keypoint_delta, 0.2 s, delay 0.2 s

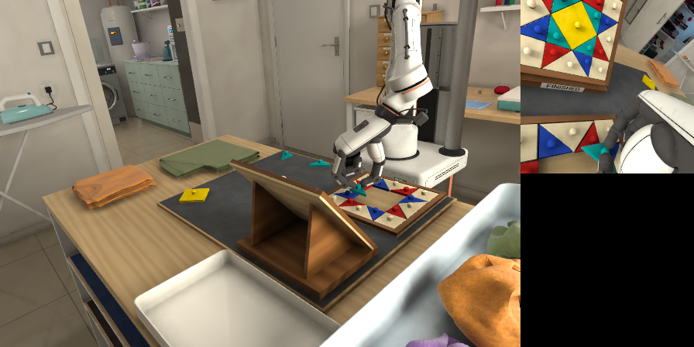R 213 456 888, 0 100 0, -100 0 -2, 1, tips 24 49 154, 26 80 157, 10 62 94, -14 59 84, -30 58 76. Base. Camera 510, -4 40 92, 99 10 0

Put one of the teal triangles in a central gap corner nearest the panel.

R505507501495500501504500499t500502499i500498499m500500500r500499500l501500500 B500500500
